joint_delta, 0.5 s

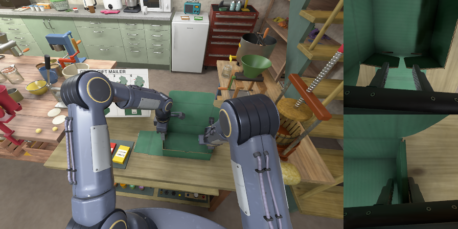R joints -39 58 -30 105 -73 8 83, 544 -91 36, 48 -7 -87, 12 -98 15, 29. L joints -3 45 8 92 -34 51 -55, 510 150 88, 0 1 -100, -100 -6 -1, 47. Torso joints 526. Base. Head 11 47. Camera 51 16 740, 67 14 -73, 20 -98 0

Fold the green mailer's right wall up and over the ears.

R502504498498502499503486 L502506499498500497500501
